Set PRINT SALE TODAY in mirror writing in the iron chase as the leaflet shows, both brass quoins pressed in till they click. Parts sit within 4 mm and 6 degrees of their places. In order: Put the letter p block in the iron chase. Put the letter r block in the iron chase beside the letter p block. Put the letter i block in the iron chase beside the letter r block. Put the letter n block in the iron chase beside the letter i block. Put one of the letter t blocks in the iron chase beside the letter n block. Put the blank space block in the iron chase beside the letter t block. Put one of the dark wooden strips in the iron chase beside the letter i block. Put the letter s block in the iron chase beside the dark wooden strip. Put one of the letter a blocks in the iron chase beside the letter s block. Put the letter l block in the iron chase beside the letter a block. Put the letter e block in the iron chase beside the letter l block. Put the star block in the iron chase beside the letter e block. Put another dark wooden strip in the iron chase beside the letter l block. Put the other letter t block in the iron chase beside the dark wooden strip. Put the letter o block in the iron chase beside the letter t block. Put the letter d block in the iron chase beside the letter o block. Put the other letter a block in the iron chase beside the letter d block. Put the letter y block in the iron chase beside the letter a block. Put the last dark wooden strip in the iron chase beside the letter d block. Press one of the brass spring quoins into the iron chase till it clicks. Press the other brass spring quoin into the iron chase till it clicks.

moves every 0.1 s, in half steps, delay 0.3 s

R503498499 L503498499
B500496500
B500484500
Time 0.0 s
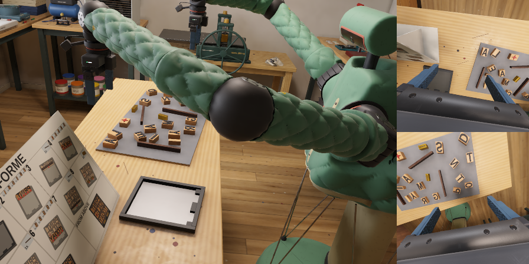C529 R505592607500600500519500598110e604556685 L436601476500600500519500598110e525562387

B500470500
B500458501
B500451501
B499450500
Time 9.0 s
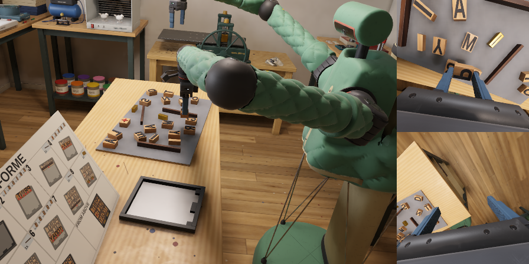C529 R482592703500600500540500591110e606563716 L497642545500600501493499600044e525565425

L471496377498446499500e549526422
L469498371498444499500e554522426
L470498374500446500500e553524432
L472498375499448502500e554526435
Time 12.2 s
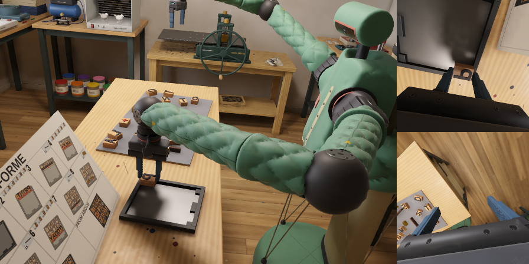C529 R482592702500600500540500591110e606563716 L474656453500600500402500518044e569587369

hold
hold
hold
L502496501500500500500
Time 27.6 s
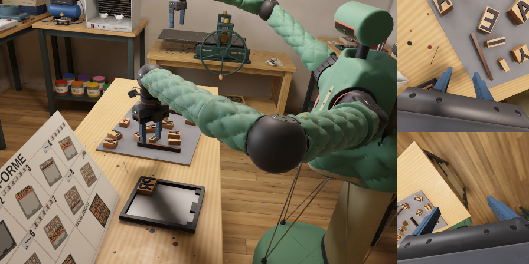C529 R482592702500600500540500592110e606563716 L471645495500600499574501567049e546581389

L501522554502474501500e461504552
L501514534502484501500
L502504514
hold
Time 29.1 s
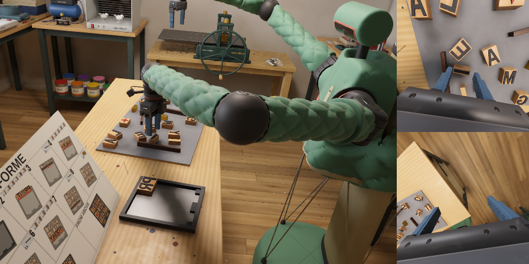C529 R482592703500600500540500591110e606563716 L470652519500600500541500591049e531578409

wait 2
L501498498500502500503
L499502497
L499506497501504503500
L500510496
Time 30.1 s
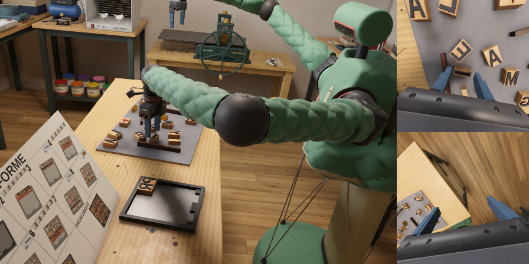C529 R482592703500600500540500591110e606563716 L470654518499600500544500590052e531579408

L503504499
hold
hold
L502498496502500501486
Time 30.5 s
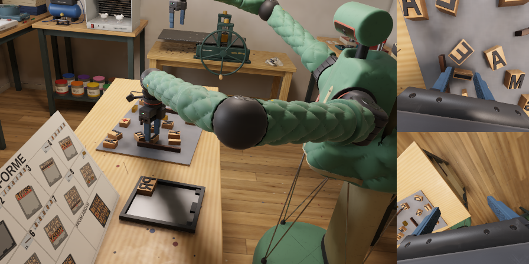C529 R482592703500600500540500591110e606563716 L470657518500600500544500590052e530580408

hold
hold
hold
hold
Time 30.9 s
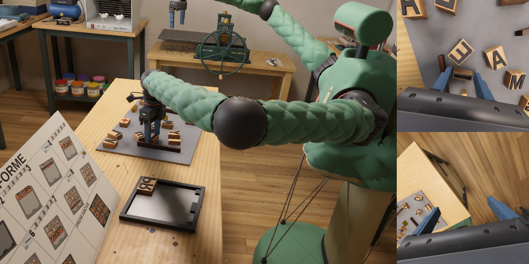C529 R482592703500600500540500591110e606563716 L470657518500600500544500590052e530581408

L501498498500500500493
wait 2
L501482498
L503464495500498500500e497486510
L503440479500482500500e508478497
L503428457500464500500e520476481
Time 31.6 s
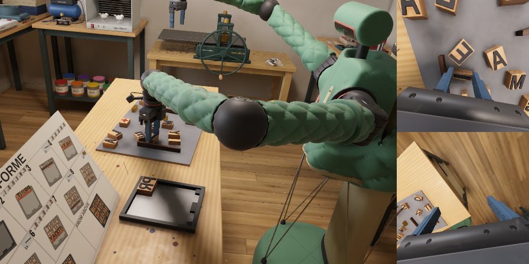C529 R482592703500600500540500591110e606563716 L470658518500600500544500590044e530581408

L504442424500448500500e536486458
L505466398500438500500e545502444
L505486385500432500500e548516439
L503494388498430499500e548512443
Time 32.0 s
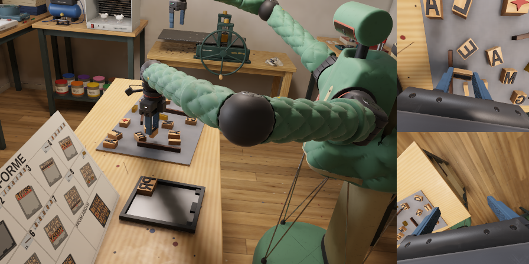C529 R482592703500600500540500592110e606563716 L470647514500600500532500595044e534576405

L503498393498430499500
L503498399500432500500
L503498399500432500500
L504498395500430500500e545518458
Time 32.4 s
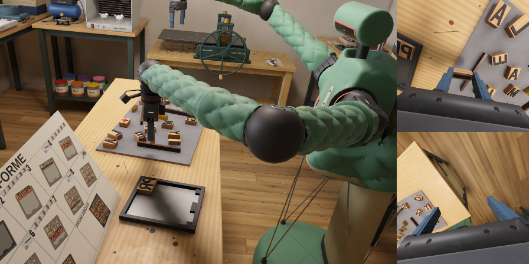C529 R482592702500600500540500591110e606563716 L470643492500600500484500599044e546577390

L504500395498430499500e547516458
L504502395498432499500e542520465
L503512397500436500500e541526467
L504518402500440500500e540526468
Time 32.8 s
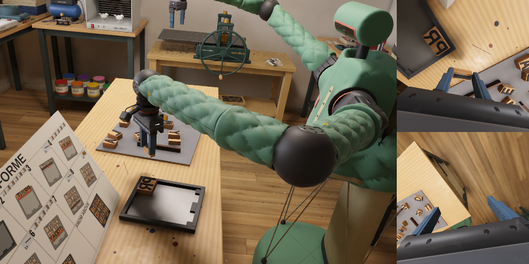C529 R482592703500600500540500591110e606563716 L471643471500600500438500579044e558581378

L505524411500446500500
L504526428498458499500
L504522451498472499500
L501514470497482501500
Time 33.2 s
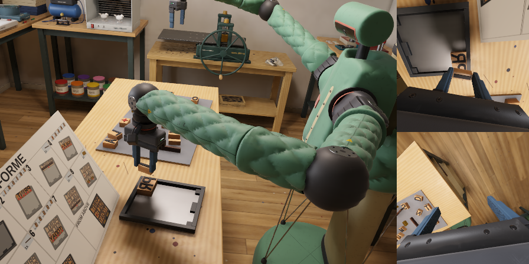C529 R482592702500600500540500591110e606563716 L471646449500600500409500542044e570587369

L503504486499490502500
hold
hold
hold
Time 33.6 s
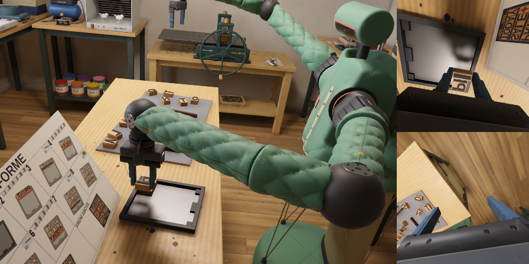C529 R482592702500600500540500591110e606563716 L471651437501600500402501519044e575592365

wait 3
L502496505
hold
L503496504
hold
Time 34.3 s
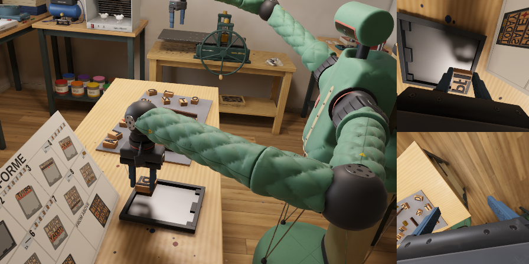C529 R482592702500600500540500591110e605563716 L471651437500600500402500518044e576592365

hold
L503504499
L503514499
L503522499
L504524502
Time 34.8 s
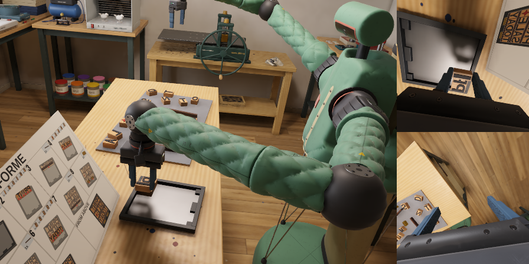C529 R482592702500600500540500591110e606563716 L471651437500600500402500518044e576592365

L503522504
L501516503
L500508504
L500502504e484490510
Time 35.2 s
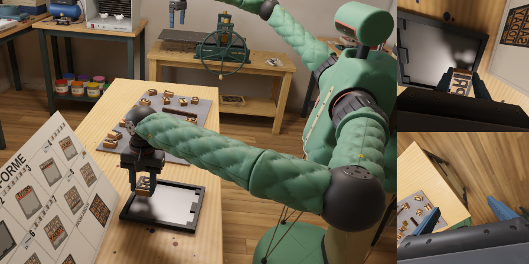C529 R482592702500600500540500591110e606563716 L471656437500600500402500518044e575593365

hold
L502496501500502500510
L502498501500502500505
hold
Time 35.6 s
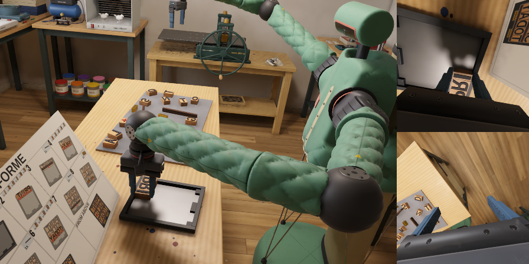C529 R482592702500600500540500591110e606563716 L471659438500600500402500518044e575593365

hold
hold
hold
hold
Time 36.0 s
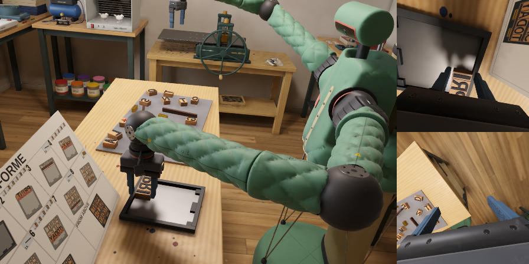C529 R482592702500600500540500591110e606563716 L471659438500600500402500519050e575593365

hold
L502480501
L503460504
L504438524500504500500
L503428553500510500506
L504442591500516500500e444456542
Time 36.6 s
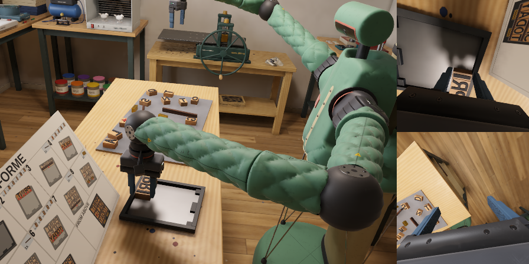C529 R482592702500600500540500591110e606563716 L471658438500600500402500519049e575593365

L505470618500518500500e433452552
L506488634500520500500e421458562
L506496639500520500500e415464570
L508498635500520500500e418466573
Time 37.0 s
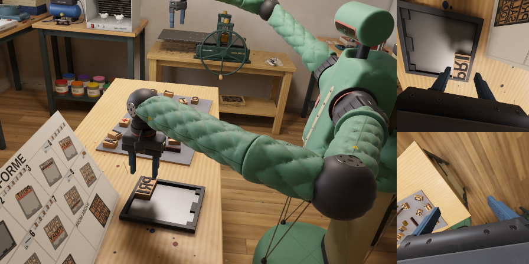C529 R482592702500600500540500591110e606563716 L471647445500600500403500524055e570587369

L508496633502522501500e419468579
L508496635502524501500e419470583
L506496634502524501500e418476591
L505496631500524500500e420480597
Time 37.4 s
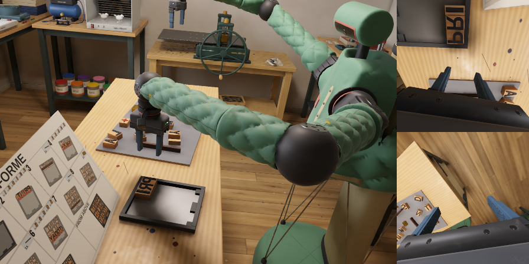C529 R481592702501600500540500592110e605563716 L472645476500600499408501539055e555579381

L504496633500524500500e421482602
L507498637502524501500e423486607
L506498634502524501500e429488610
L507498632502524501500e433492614
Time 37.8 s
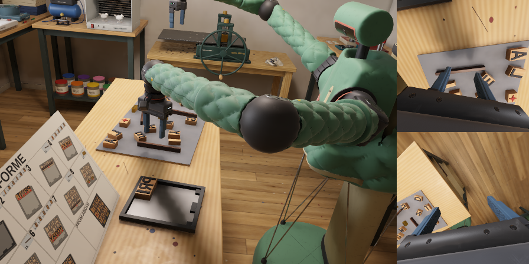C529 R482592703500600500540500591110e606563716 L473644504500600500416500554055e540573398

L506498634502524501500e436494622
L507496632502524501500e441500620
L506496634502524501500e446504625
L506498634502524501500e451508627
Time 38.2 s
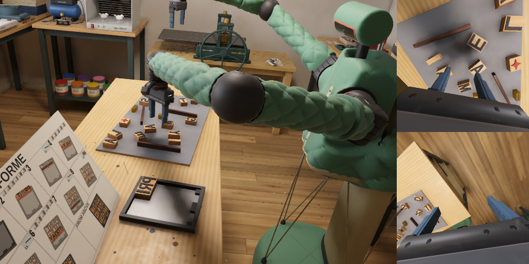C529 R482592703500600500540500591110e606563716 L474645533500600500427500568055e527569420

L505498631502524501500e457510630
L505498631500522500500e462512633
L507500632502520501500e466520633
L507508628502520501500e472528631
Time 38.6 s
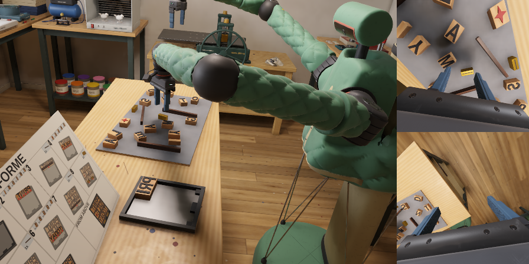C529 R482592703500600500540500591110e606563716 L475645561500600500440500580055e517567443

L506518621502518501500e478532627
L504524597502514501500e484534606
L504524578502512501500e488534588
L504520551502508501500
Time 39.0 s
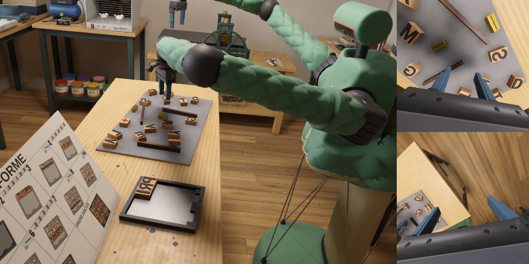C529 R482592703500600500540500591110e606563716 L476646590500600500453500588055e511569469

L503512530502504501500
L501504512
hold
hold
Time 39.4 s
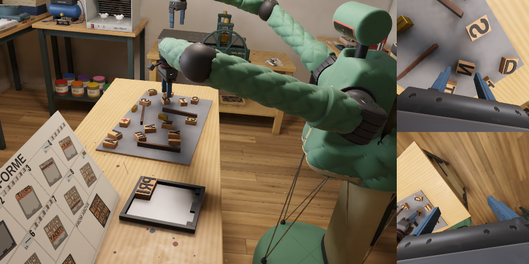C529 R482592703500600500540500592110e606562716 L476651608500600500461500592055e509573486

hold
hold
L500498496
L501498494
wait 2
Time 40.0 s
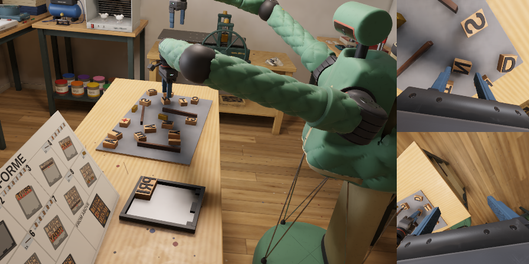C529 R482592703500600500540500591110e606562716 L476652609500600501461499592055e509574488

hold
L500498496499502502500
L499500493
L500504491
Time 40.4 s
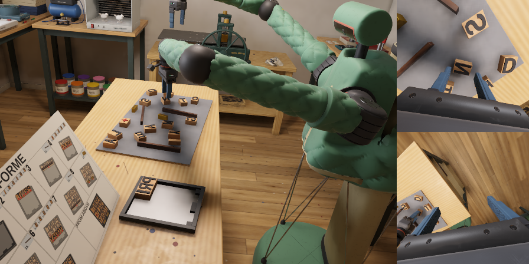C529 R482592703500600500540500591110e606562716 L476652609500600501461499592055e509574487

L501508494498502499500
L500514496
L502516496500500500500
L502514496
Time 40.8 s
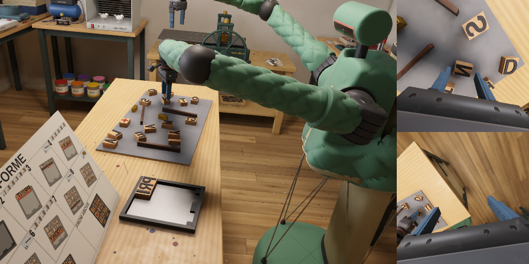C529 R482592703500600500540500591110e606562716 L476653608499600500462500593055e509574487

L501506498
L503502499
hold
hold
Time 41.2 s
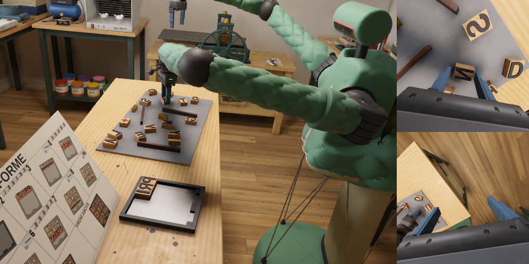C529 R482592703500600500540500591110e606562716 L476657608500600500463500593055e508576487

L501498498500500500483
hold
hold
hold
hold
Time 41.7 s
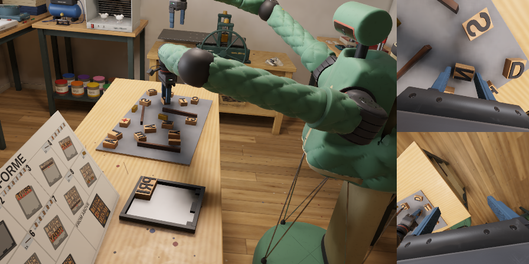C529 R482592703500600500540500591110e606562716 L476657608500600500463500593055e508577487

L502496496500500500493
hold
L501496498500500500504
hold
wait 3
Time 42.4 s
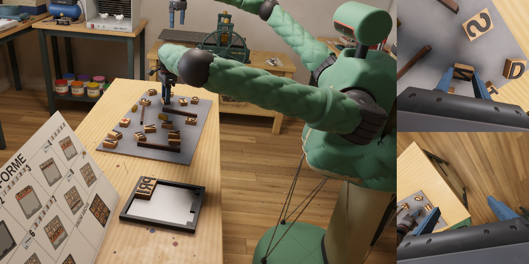C529 R482592703500600500540500591110e606562716 L476658608500600499463501593044e508577487

hold
L502482496
L503462495502502501500e503490508
L502440479502510501500
L502428454500518500500
L498440417500528500500
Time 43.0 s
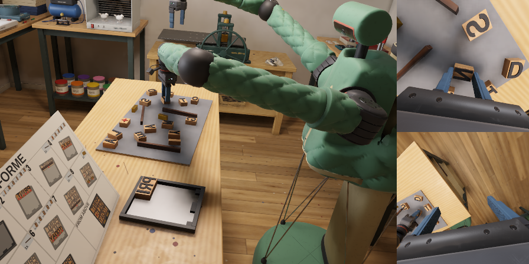C529 R482592703500600500540500591110e606562716 L476656608500600499463500593044e508576487

L497464387500536500500e504500409
L498486368500540500500e508508393
L500494367498542499500e512514393
L498498368498542499500e515524392
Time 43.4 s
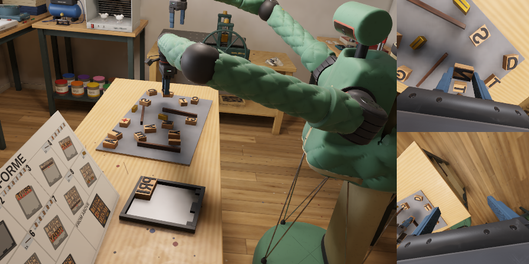C529 R482592703500600500540500592110e606562716 L475644596499600500478500597044e510571477

L497496369499544497500e520524396
L497498369499546497500e525524394
L500498369500546500500e530526397
L500498369500546500500e534528399
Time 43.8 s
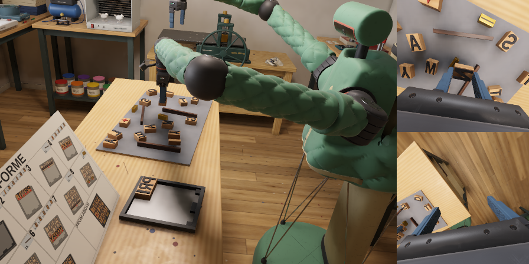C529 R482592703500600500540500591110e606563716 L475643569499600500508500600044e513571452

L498498368500548500500e539528401
L498496372498548499500e540530408
L498498368498550499500e547530409
L499498370500548500500e551526414
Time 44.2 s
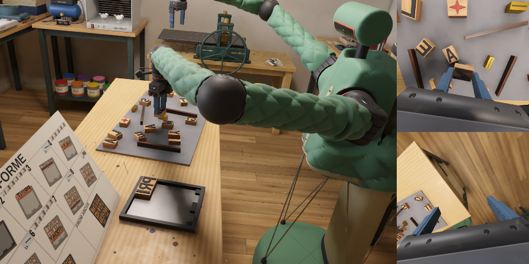C529 R482592703500600500540500591110e606563716 L474643542500600501541499591044e521575427

L499498370500548500500e554526417
L498496368498548499500e554530422
L498496368498550499500e557532425
L499498370500548500500e557530432
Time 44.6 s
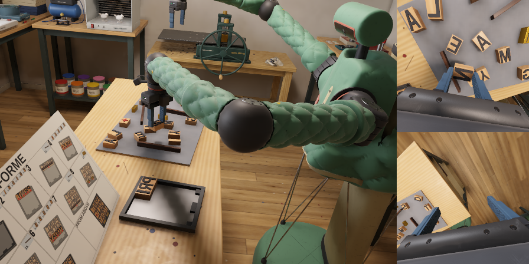C529 R482592703500600500540500591110e606563716 L473643515500600501570499571044e532580405

L497498369500548500500e560526436
L498498368500546500500e560528440
L498498372498544499500e557528448
L499500370497544501500e557526452
